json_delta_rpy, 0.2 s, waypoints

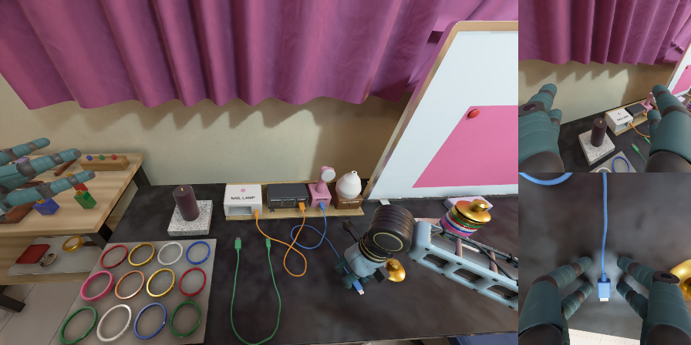R 362 -231 15, 3 1 -100, 34 -94 0, 29, tips 19 -23 131, 19 23 131, -19 24 131, -19 -23 131. L 384 340 360, 88 -48 -7, -46 -87 16, 112, tips 19 66 131, 19 -66 131, -19 -66 131, -19 66 131. Base. Camera 135 4 558, 75 3 -66, 4 -100 0

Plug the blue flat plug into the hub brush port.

{"right": {"position": {"x": -0.4, "y": 0.0, "z": -3.0}, "rotation": {"roll": 0.1, "pitch": -0.2, "yaw": 0.0}, "grip": 0.19, "thumb": {"thumb_x": 0.0, "thumb_y": 3.4, "thumb_z": 0.0}, "index": {"index_x": 0.0, "index_y": -3.6, "index_z": 0.0}, "middle": {"middle_x": 0.0, "middle_y": -4.0, "middle_z": 0.0}, "ring": {"ring_x": 0.0, "ring_y": 4.8, "ring_z": 0.1}}, "left": {"position": {"x": 0.4, "y": -0.1, "z": 0.0}}, "base": {"forward": 0.1, "left": 0.0, "turn_left": 0.0}}
